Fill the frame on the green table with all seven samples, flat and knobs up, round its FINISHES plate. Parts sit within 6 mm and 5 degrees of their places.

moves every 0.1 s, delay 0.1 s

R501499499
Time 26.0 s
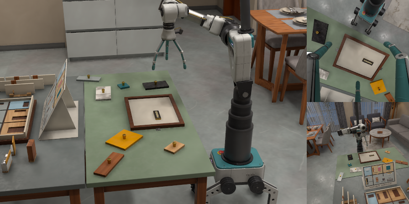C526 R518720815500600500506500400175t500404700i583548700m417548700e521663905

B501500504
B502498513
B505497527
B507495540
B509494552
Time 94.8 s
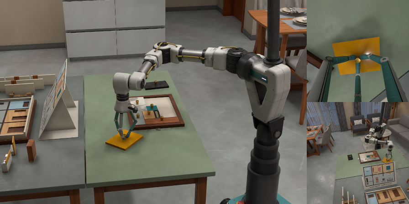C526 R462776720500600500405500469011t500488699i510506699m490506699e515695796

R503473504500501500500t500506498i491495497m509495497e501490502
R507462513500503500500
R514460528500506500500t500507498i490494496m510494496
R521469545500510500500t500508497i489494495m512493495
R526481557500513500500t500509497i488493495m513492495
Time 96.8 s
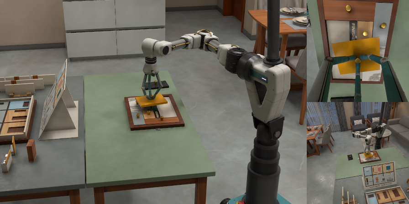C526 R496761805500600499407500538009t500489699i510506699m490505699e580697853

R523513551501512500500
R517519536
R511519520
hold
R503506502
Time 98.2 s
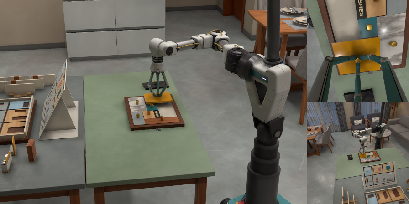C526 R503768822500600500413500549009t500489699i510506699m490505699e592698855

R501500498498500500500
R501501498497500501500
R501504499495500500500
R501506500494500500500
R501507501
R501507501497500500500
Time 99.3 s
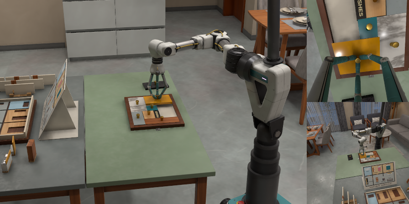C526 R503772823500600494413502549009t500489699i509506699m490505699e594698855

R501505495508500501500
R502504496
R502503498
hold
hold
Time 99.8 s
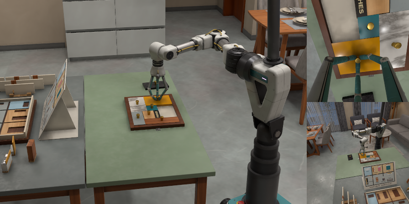C526 R503774822499600502413498549009t500489699i509506699m490505699e592697855

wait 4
R502500500
Rt500507498i489494496m514492494
hold
hold
hold
Rt500504499i494497498m507496497
Rt500501500i500500501m500500501
Rt500499500i501501500m499500500
Rt500498500i501501500m499501500
Rt500498499i502501499m498501499
Rt500497500
Rt500492500i507504500m492505500
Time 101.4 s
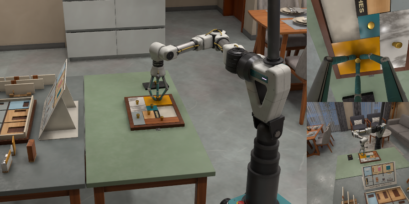C526 R503774823499600502413498549015t500486699i512507699m488507699e593697855

Rt500491501i508505501m491505501
hold
hold
Rt500499500
hold
R501496499
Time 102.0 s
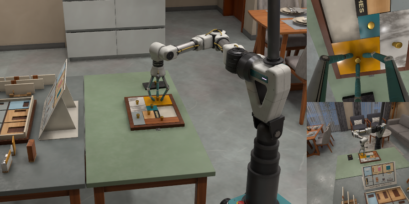C526 R503774823499600502413498549034t500476699i520512700m479512700e593697855

R501487499e490502499
R501477504e492505499
R501467514
R501468529
R500475545
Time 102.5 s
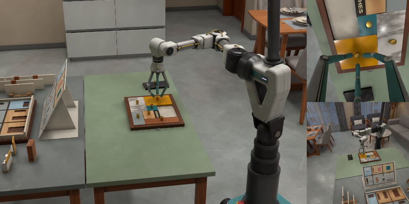C526 R503766827498600502413498549034t500476699i520512700m479512700e594698855

R500486558e500500500
R500493566499500499500e498500500
R500497568e495499500
R500499569e489500499
R500500569
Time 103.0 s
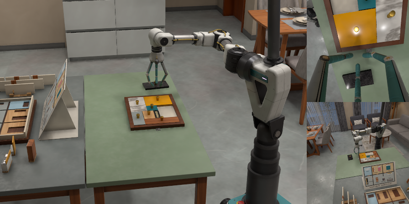C526 R501762851499600501413499549034t500476699i520512700m479512700e597698855

R500500569500500500500
R500501566
R500504562500500500500
R501509552
R500514538
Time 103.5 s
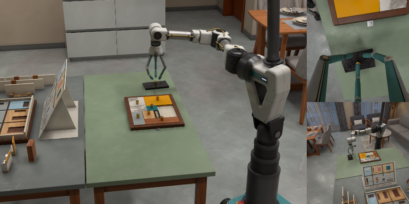C526 R500763877500600500413500549034t500476699i520512700m479512700e594697855

R501514523
R502510511
hold
R502502500500500500500
hold
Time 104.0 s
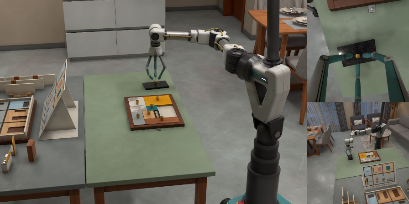C526 R500767884500600500413500549034t500476699i520512700m479512700e593696855

hold
hold
R502510497e482505498
R501520497e480505498
R501526497e480505498
R501526498e482505497
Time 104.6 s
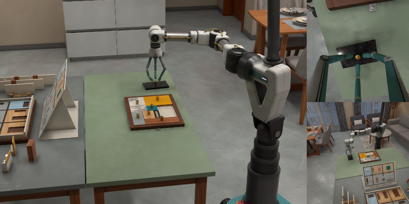C526 R500771884500600500413500549034t500476699i520512700m479512700e593698855

R502518498e480503498
hold
R502504498
hold
hold
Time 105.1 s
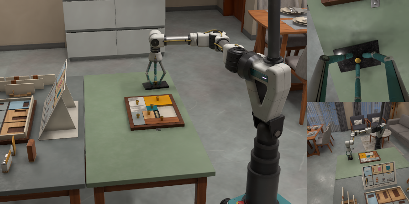C526 R500776884500600500413500549034t500476699i520512700m479512700e593698855

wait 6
R502501497t500505500i495497500m505497500
Rt500511500i490494500m510494500
Rt500503500i499499500m502499500
Rt500505499i493496498m507496498
R502500499t500502500i497499500m503499500
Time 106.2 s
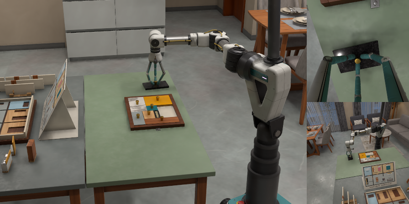C526 R500776883500600500413500549021t500483699i515508700m485508700e593698855

Rt500504500i496498500m504498500
Rt500499500i501500500m501500500
R502500498t500503499i496497498m505497498
Rt500507497i491495496m510494495
Rt500509497i489494496m512493495
Rt500505498i492495497m509495496
Rm508495497
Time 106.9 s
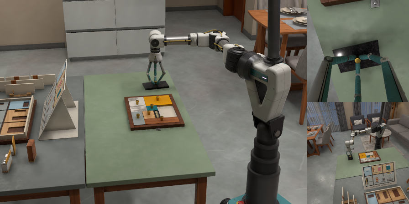C526 R500776883500600500413500549010t500488698i509505698m490506698e593698855

R502494498t500504499i494497498m507496498
R502485498
R503473493500498500500i493496497m508496497
R504461483500495500500t500506498i491495496m509495496
R506459470499489500500t500507498i490494496m510494496
R508468458499483500500t500508497i489494495m511493495e497501499
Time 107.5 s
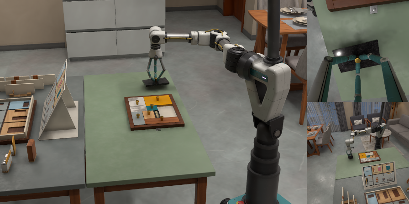C526 R501766880500600500411500545010t500488698i509505698m490506699e595697855

R510480451499478500500
R510490447500476500500m511494495
R510494445500474500500t500507498
R511497445500474500500
R511498444499474500500e495501500
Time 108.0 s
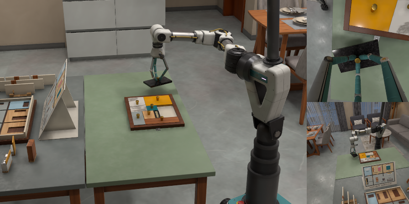C526 R504761860500600501401499514010t500488698i509505698m491506699e600697855

R510499445499474500500e492503500
R510498445499474500500e490503500
R510498445499474500500e486501499
R510498444499474499500e484500499
R510499444499474499500e482501499
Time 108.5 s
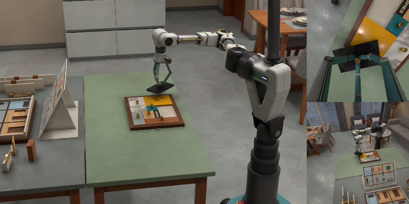C526 R508762838500600500402500479010t500488698i509505698m491506699e601698855

R510498444499474500500
R511498445499474500500
R511498445499475500500
R510498445500474500500e476498499
R510498445500474500500e473500498
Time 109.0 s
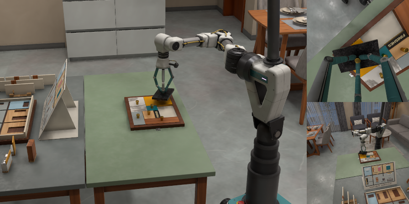C526 R511761816500600500416500446010t500488698i509505698m491506699e597698855

R510498445499474500500e470500497
R510501445499475500500e470498497
R510506445499475500500e468497496
R509512453500480500500
R508518464500487500500
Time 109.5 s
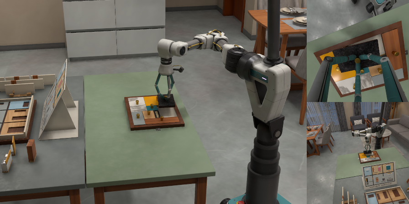C526 R515763795500600500439500421009t500488698i509505698m491506699e587697854

R505518478
R504512489499498500500
hold
hold
hold
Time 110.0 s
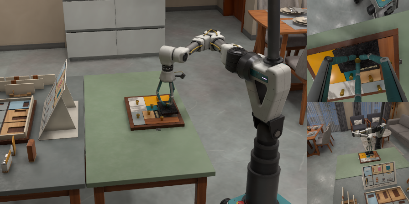C526 R516768790500600500443500418009t500488698i509505698m491506699e585697854

R502499499
Ri489495496m510493495
R501500499500500502500
R501500499500501506500
R501501499500501507500
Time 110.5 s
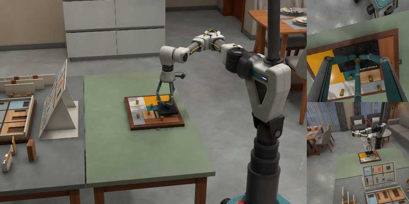C526 R516769790498600499443498418009t500488698i509505698m490505698e586697854

hold
R501499499
hold
hold
hold
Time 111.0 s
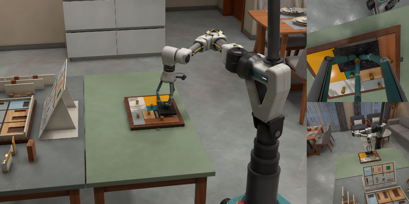C526 R514769791494600499442496419010t500488698i509505698m490505698e588697854

hold
R504498496501498494500
R505499495502497490500e471500494
R503499497502497490500
R500499499501499493500
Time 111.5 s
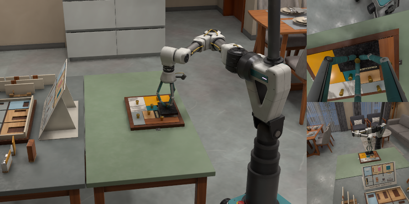C526 R516769790501600501444501417009t500488698i509505698m490505698e583697853

R501498500
Ri491494496m511495496
hold
R501498499
hold
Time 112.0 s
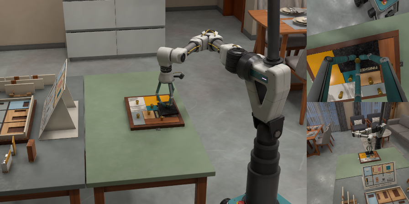C526 R516769790504600501445503417010t500488698i509505698m491506698e581697853

R500501499501500497500
R498504499501500494500
R498506499501500494500
R499506499
R499504499
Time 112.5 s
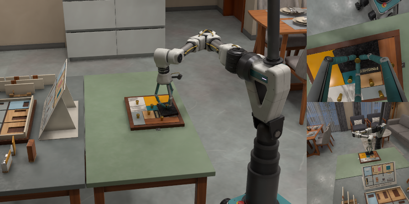C526 R515771790510600502445507417010t500488698i509505698m490506698e577696852

R499502499
R499502499500500503500
R502503499499500507500
R505504499499500510500
R506504500499500510500
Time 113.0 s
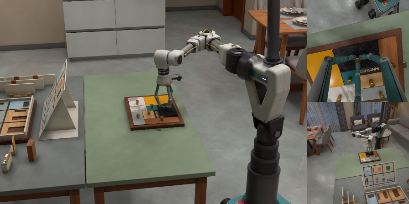C526 R515773790505600501444504417010t500488698i509505698m491505698e580696853

R505503499499500508500
R504502499
hold
hold
hold
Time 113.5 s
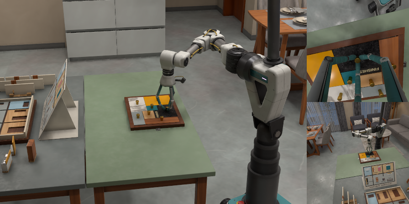C526 R515774790498600500444499417010t500488698i509505698m491505699e585696854

hold
hold
hold
Rt500508497i490493496m509494496
R502498500
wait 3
R501500499t500506498i493495497m507496497
Rt500502499i497498499m503499499
Rt500499500i501500500m499500500
Rt500499500i501501500m499501500
Rt500498500i502501500m498501500
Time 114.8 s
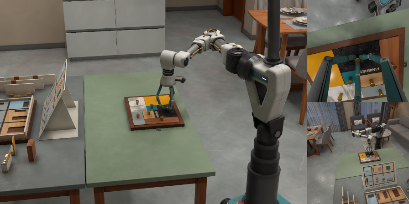C526 R515774790498600500444499417014t500486699i511506699m489506699e585696854

Rt500498500i502501500m498501500
Rt500494500i506503500m494503500
Rt500492500i508505500m492505500
R502500499t500493501i507505501
hold
R502499499i502501501m498501501
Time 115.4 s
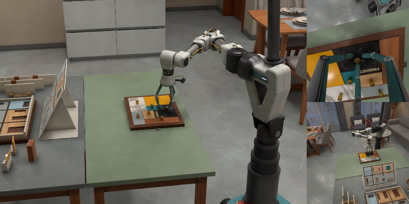C526 R515774790498600500444499417033t500476699i519512699m480511699e585696854

R502493499
R502485499
R501473499e495504499
R501464499e493504498
R501463499e492504498
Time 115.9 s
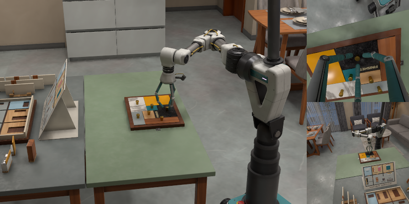C526 R515767790498600500444499417035t500476700i520512700m479512700e585697854

R502469499
R502479499
hold
hold
hold
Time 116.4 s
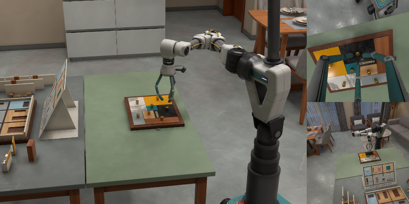C526 R516759790498600500444499417035t500476700i520512700m479512700e584697854

hold
R501492499t500498500i503502500m498501500
R501483499t500492500i507504500m493504500
R501469498t500487500i512507500m489507500
R501458498t500484500i514508500m486508500
R501449498t500483500i515509500m485509500
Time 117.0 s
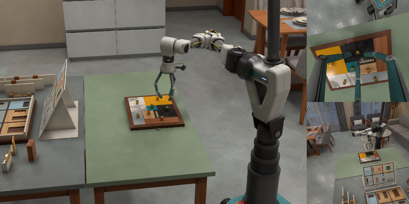C526 R515753790498600500444499417056t500465700i530517700m470517700e583697853

R502445499t500483500i515509500m485509500
R502449499t500483500i515509500m485509500e483490496
R502457499t500483500i515509500m485508500e487486497
R502471498t500483500i515509500m485508500
Rt500484500i515509500m485509500
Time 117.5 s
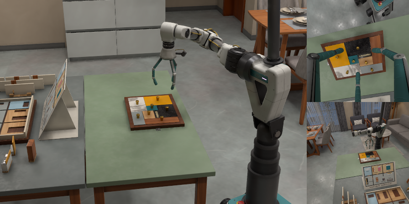C526 R515734790497600500444499417112t500437700i554531700m446531700e577694852

Rt500484499i515508499m485509499
Rt500484499i515508499m485509499
Rt500483500i515508500m485508500
Rt500486500i513507500m488507500
Ri507504500
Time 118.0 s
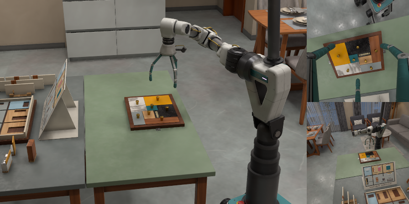C526 R515732790498600501444499417170t500409699i579545700m421546700e576693852

hold
hold
R501499498
hold
hold
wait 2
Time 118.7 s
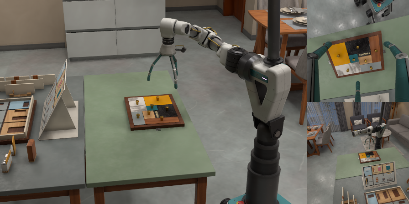C526 R515731790498600501444499417175t500404699i584548699m417548700e576693852

hold
hold
hold
hold
hold
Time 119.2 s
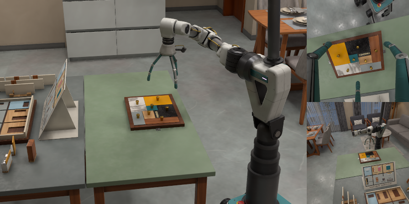C526 R515731790498600501444499417175t500404699i584548699m417548700e576693852

done
